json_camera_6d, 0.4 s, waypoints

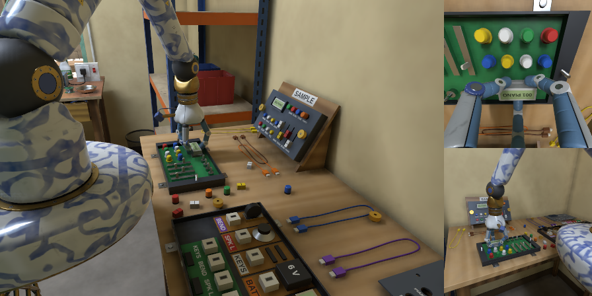R -97 -3 913, 2 89 45, 21 -44 87, 33, tips 0 -21 146, 20 9 146, -26 15 146. Base. Camera 426, 1 -90 -43
{"arm": {"position": [-0.097, -0.003, 0.913], "rotation": [-0.978, -0.074, 0.193, 0.206, -0.441, 0.874], "gripper": 0.033, "thumb": [0.000, -0.021, 0.146], "index": [0.020, 0.009, 0.146], "middle": [-0.026, 0.015, 0.146]}, "base": [0.000, 0.000, 0.000]}

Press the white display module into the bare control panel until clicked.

{"arm": {"position": [-0.098, -0.003, 0.913], "rotation": [-0.979, -0.076, 0.188, 0.202, -0.438, 0.876], "gripper": 0.053, "thumb": [0.000, -0.035, 0.147], "index": [0.030, 0.017, 0.146], "middle": [-0.030, 0.017, 0.147]}, "base": [0.000, 0.000, 0.000]}
